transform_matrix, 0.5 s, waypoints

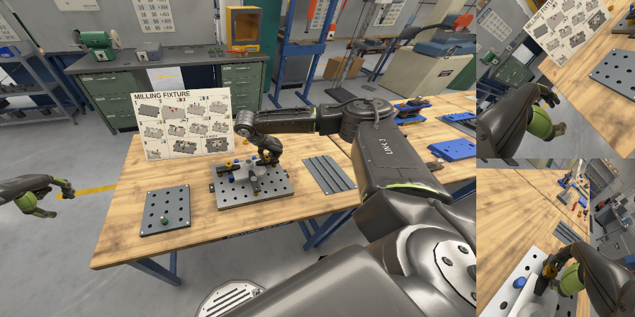R 476 -324 89, 0 -1 -100, -15 -99 1, 20, tips 10 28 123, 23 66 125, 6 60 123, -10 43 56, -22 41 51. L 489 334 161, -1 0 -100, -90 43 1, 39, tips 15 -20 124, 24 -74 125, 6 -74 125, -10 -40 66, -21 -39 59. Base. Head -23 46. Camera 95 -30 571, 64 -27 -72, -39 -92 0
right matrix: 0.989 -0.146 -0.002 0.476 -0.146 -0.989 -0.010 -0.324 0.000 0.010 -1.000 0.089; gripper: 0.020; thumb: 0.010 0.028 0.123; index: 0.023 0.066 0.125; middle: 0.006 0.060 0.123; ring: -0.010 0.043 0.056; little: -0.022 0.041 0.051
left matrix: -0.426 -0.905 -0.008 0.489 -0.905 0.426 -0.003 0.334 0.006 0.006 -1.000 0.161; gripper: 0.039; thumb: 0.015 -0.020 0.124; index: 0.024 -0.074 0.125; middle: 0.006 -0.074 0.125; ring: -0.010 -0.040 0.066; little: -0.021 -0.039 0.059
base: 0.000 0.000 0.000
head: -0.401 0.804

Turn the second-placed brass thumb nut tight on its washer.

right matrix: 0.852 0.523 0.005 0.484 0.523 -0.852 0.001 -0.327 0.004 0.002 -1.000 0.089; gripper: 0.031; thumb: 0.010 0.023 0.124; index: 0.023 0.071 0.125; middle: 0.006 0.067 0.124; little: -0.021 0.041 0.052
left matrix: -0.426 -0.905 -0.009 0.490 -0.905 0.426 -0.001 0.333 0.005 0.008 -1.000 0.161; middle: 0.006 -0.075 0.125
base: 0.000 0.000 0.001
